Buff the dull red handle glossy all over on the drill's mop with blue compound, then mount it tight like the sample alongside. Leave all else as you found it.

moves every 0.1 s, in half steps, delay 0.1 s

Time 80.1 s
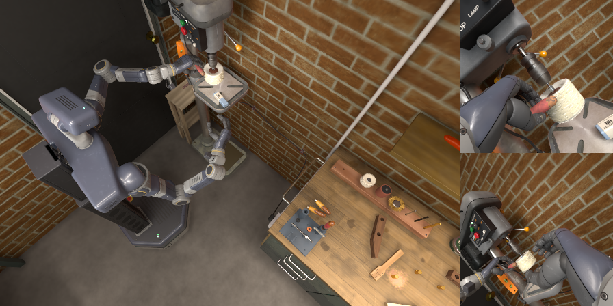C565 R481756413453500588583466544039t515519624i521574625m504574625r487575622l472577609e434826346 L458759495560571537438571466017t515471625i521439626m505438626r487440621l472445610e338760491

L482496495
L486498495
L492498497
hold
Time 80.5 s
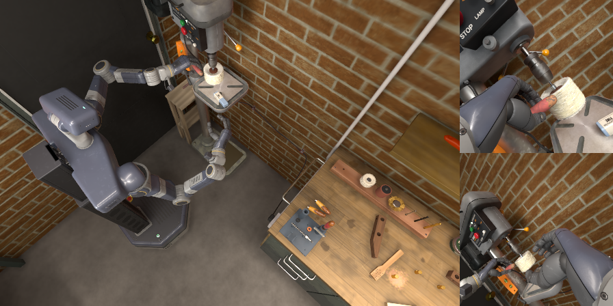C565 R481756413453500588583466544039t515519624i521574625m504574625r487575622l472577609e434826346 L455759494559571539439571464017t516471625i521438626m505438626r487441621l472445610e336760491

hold
hold
hold
hold
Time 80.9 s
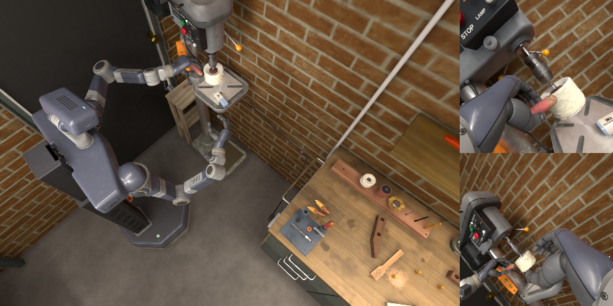C565 R481756413453500588583466544039t515519624i521574625m504574625r487575622l472577609e434826346 L455759494559571539439571464017t516471625i521438626m505438626r487441621l472445610e336760491

L486498488e492496501
L478498475502500497500e487500501
L475498456506502492500
L482498436509502484500
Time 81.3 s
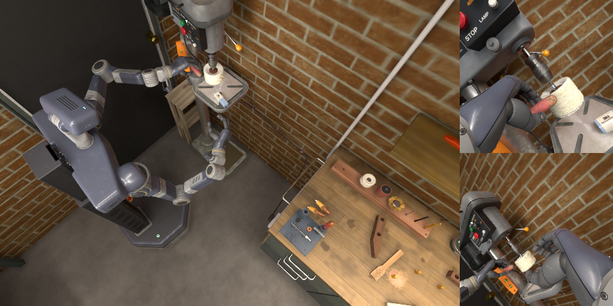C565 R481756413453500588583466544039t515519624i521574625m504574625r487575622l472577609e434827346 L453759492560570539440572464017t516471625i521438626m505438626r487441621l472445610e334760491

R496500502 L497496424512504476500
R493500510 L511496415515504472500e544558489
R483500532 L518498412517504468500e553558484
R470498553 L519498411519506467500e559558475
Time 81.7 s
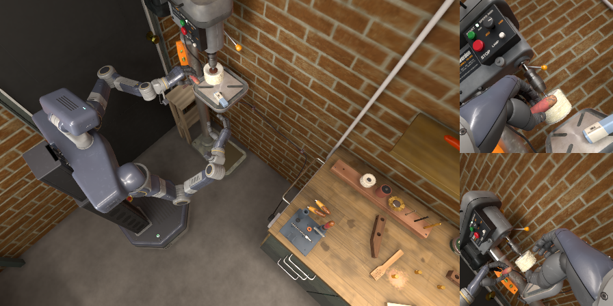C565 R480756414453500588583466544039t515519624i521574625m504574625r487575622l472577609e434827347 L452758476571556543451583473017t516471625i521438626m505438626r487441621l472445610e339770490

R459498572 L519496413517506468500e558554473
R454498583 L518496419515504469500t502463484i499522492m500512495r501503499e558546470
R459500572 L514496434514504473500e546534473
R472500551 L510498451511502481500e534522480
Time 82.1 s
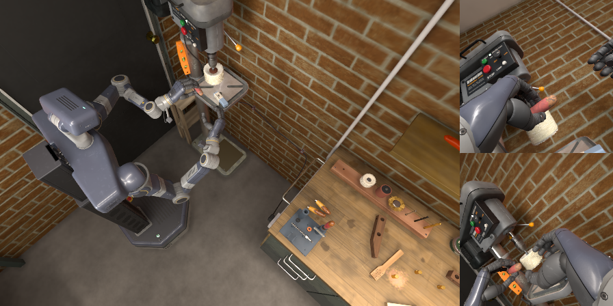C565 R472755429453500588583466544039t515519624i521574625m504574625r487575622l472577609e431827350 L458756458583532546472595485017t516470625i520438626m505438626r487441621l472445610e352781485

R483498527 L505498472505502489500
L501498488503502495500
R497498500 L498498496501500498500
hold
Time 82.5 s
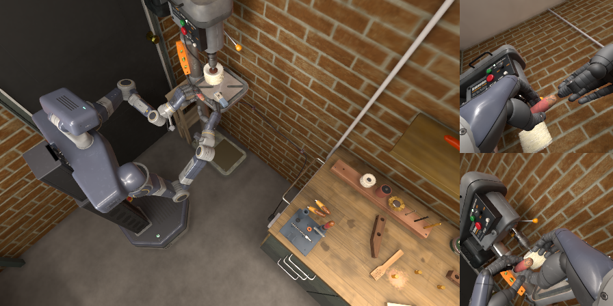C565 R468756436453500588583466544039t515519624i521574625m504574625r487575622l472577609e430827352 L460756451586521546481598491017t516470625i520438626m504439626r488441621l472445610e357784482

hold
hold
hold
hold
